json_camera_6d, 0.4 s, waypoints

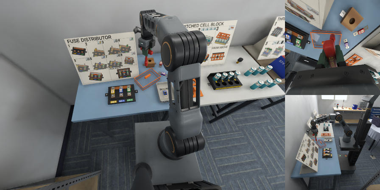R 26 -270 680, 0 51 86, 62 -67 40, 20. Base. Head -4 60. Camera 649, 0 -50 -87
{"arm": {"position": [0.026, -0.270, 0.680], "rotation": [-0.781, -0.537, 0.318, 0.624, -0.672, 0.399], "gripper": 0.020}, "base": [0.000, 0.000, 0.000], "head": [-0.068, 1.048]}

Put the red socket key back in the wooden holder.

{"arm": {"position": [0.058, -0.328, 0.742], "rotation": [-0.999, 0.042, -0.027, -0.050, -0.863, 0.502], "gripper": 0.000}, "base": [0.000, 0.000, 0.000], "head": [-0.066, 1.047]}
